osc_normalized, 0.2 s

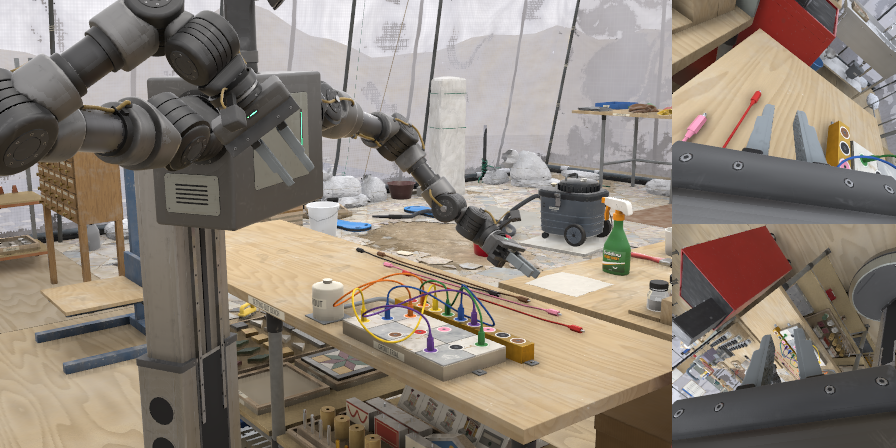R 357 -361 502, 37 47 -80, -70 -42 -57, 24. L 502 548 130, 81 -40 -43, -29 -91 31, 24. Base. Camera 882 -1325 659, -42 88 -21, 90 43 -2

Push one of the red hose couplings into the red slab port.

[0.000, 0.000, 0.000, 0.000, 0.000, 0.000, 0.56, 0.133, 0.018, -0.152, 0.249, -0.040, -0.165, 0.56, 0.000, 0.000, 0.000]
